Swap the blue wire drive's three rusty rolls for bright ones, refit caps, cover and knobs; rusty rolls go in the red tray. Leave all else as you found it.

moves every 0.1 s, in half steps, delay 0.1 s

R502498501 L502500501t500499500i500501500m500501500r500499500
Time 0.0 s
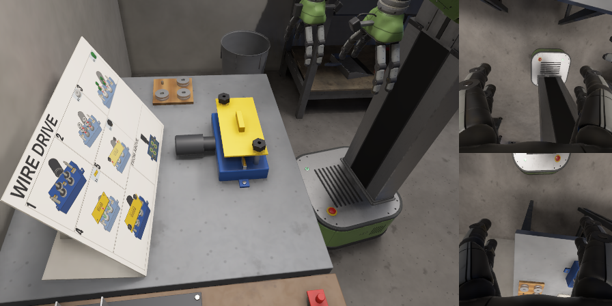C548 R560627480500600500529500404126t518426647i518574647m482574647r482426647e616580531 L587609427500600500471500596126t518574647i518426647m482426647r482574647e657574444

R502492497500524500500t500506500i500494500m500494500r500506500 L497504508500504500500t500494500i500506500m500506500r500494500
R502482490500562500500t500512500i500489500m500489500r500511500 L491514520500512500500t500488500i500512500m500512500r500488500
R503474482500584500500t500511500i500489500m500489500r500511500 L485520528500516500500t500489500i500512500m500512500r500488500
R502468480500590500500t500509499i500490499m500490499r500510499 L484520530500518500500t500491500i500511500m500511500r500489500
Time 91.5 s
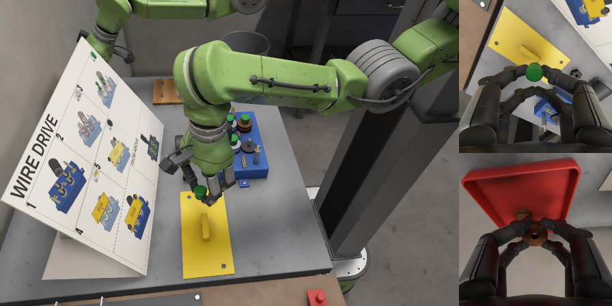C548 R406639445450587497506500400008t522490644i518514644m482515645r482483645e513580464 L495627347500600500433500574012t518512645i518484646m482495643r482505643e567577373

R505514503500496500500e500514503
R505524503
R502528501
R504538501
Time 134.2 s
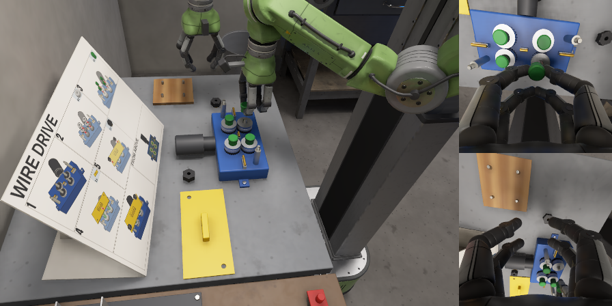C548 R485623450501600500592499539038t519473646i518527646m482528647r482473647e556578472 L520629411499600499479501598013t518516646i518486645m482495642r482504642e588583379

R500498503 Li498542471
R504498498500500500500 Li498542471
R504498498500500500500 Li498542471
Li498542471
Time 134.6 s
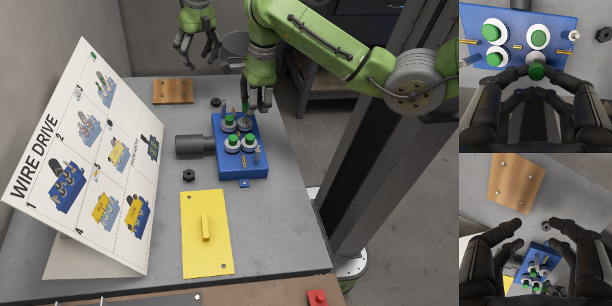C548 R483623452500600500585500553038t519473646i518527646m482528647r482473647e556577473 L520631413499600500479500598013t518516646i518486645m482495642r482504642e588584379

R502500501 L503504500i498542471
L503512500i498542471
L503516500i498542471
L502516501i498542471
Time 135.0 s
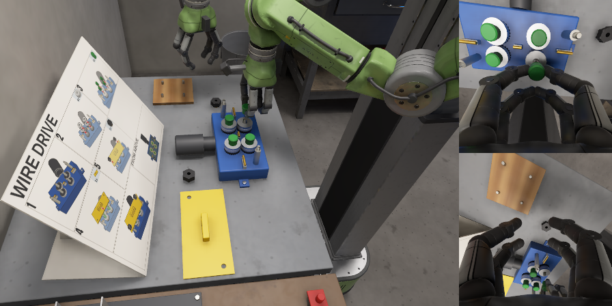C548 R483623452500600500585500553038t519473646i518527646m482528647r482473647e556577473 L521632413500600500479500598013t518516646i518486645m482495642r482504642e588585379

L502516501i498542471
L503516500i498542471
L501516498i498542471
L503518500i498542471
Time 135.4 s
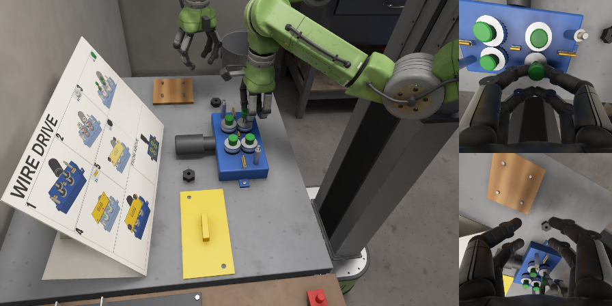C548 R483623452500600500585500553038t519473646i518527646m482528647r482473647e556577473 L521636413500600500479500598013t518516646i518486645m482495642r482504642e589586379

L502516501i498542471
L502512501i498542471
L502506501i498542471
Lt501470484i498542471
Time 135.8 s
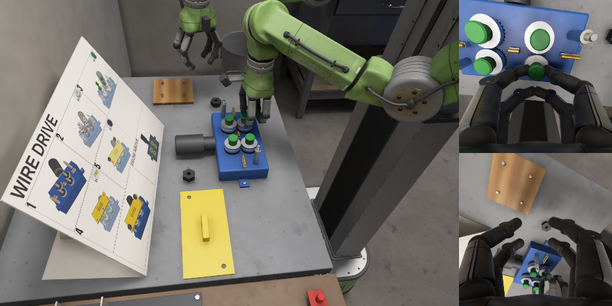C548 R483623452500600500585500553038t519473646i518527646m482528647r482473647e556577473 L521640413500600500479500598013t518515646i518486645m482495642r482504642e589588379

Li498542471
Li498542471
Li498542471
Lt500484493i499524488m500518490r500482490
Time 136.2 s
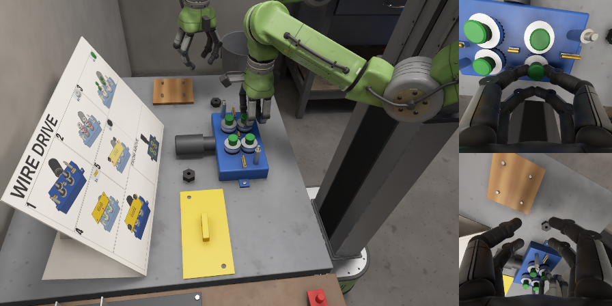C548 R483623452500600500585500553038t519473646i518527646m482528647r482473647e556577472 L521640413499600500479500598013t519515646i518486645m482495642r482504642e589588379

Lt499500500i500501500m500501500r500499500
L503502500500498500500t500501500i500499500m500499500r500501500
L503502500t500502500m500499500r500501500
L503502500t500502499i500500499m500499499r500501499
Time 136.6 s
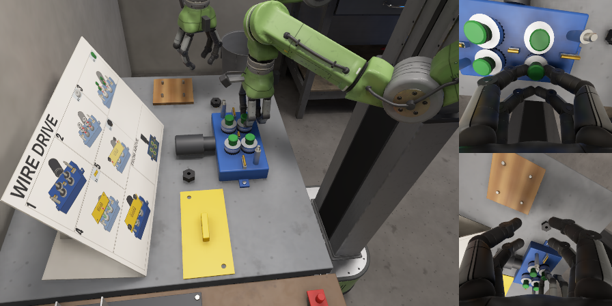C548 R483623452500600500585500553038t519473646i518527646m482528647r482473647e556577473 L520640413499600500478500598017t519517646i518484646m482493644r482506643e589588379

Lt500502500i500499500m500498500r500502500
Lt500508501i500493501m500489502r500513502
Lt500510501i500490501m500487502r500515502
L502494501t500507501i500489502m500488503r500513503
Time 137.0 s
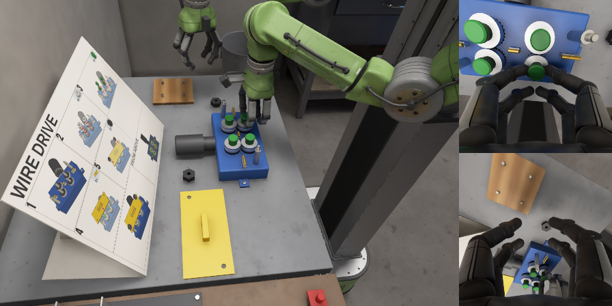C548 R483623452500600500585500553038t519473646i518527646m482528647r482473647e556577473 L520640413499600500478500598021t519520646i518483645m482489644r482510643e589588379

L503484500500502500500t500500501i500489502m500492502r500508502
L503474500t500497500i500497501
L503468500i500502500
L500472507
